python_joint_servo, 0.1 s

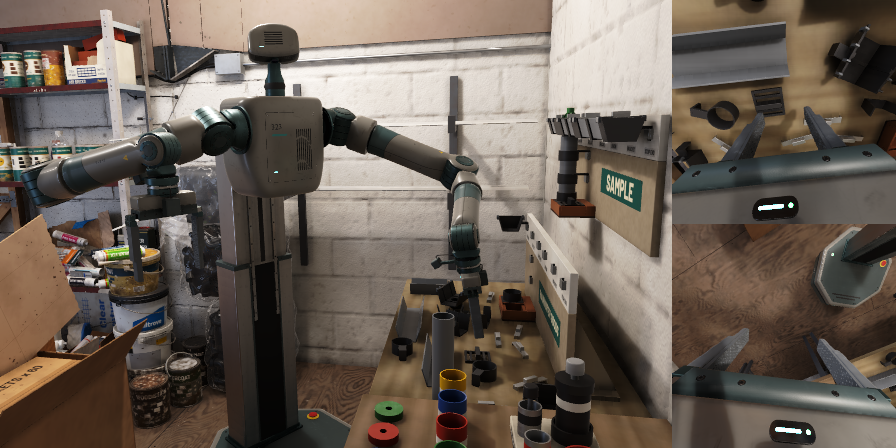R joints -30 73 36 132 82 -104 32, 339 -511 342, 0 0 -100, 0 100 0, 128. L joints 66 32 -99 85 -119 69 -81, 637 223 77, 12 10 -99, -61 79 1, 74. Torso joints 858. Base. Camera 1427 -992 640, -73 65 -18, 67 74 -3
right.servo_j([-0.521, 1.270, 0.633, 2.304, 1.435, -1.810, 0.551])
right.gripper.move(0.128)
left.servo_j([1.154, 0.564, -1.730, 1.475, -2.077, 1.196, -1.408])
left.gripper.move(0.074)
torso.move(0.858)
base.move(0.000, 0.000, 0.000)

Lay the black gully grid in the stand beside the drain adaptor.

right.servo_j([-0.521, 1.270, 0.634, 2.307, 1.436, -1.811, 0.554])
left.servo_j([1.132, 0.487, -1.723, 1.372, -2.061, 1.164, -1.449])
